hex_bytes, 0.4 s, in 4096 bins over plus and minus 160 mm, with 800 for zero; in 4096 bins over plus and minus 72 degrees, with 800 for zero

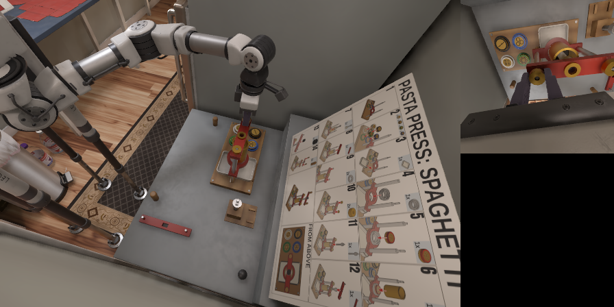R 83 511 468, 0 100 0, -18 0 -98, 27. Camera 753, 5 84 54, 100 -6 0

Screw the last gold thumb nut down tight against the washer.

7FE8018017FF80061BAAB
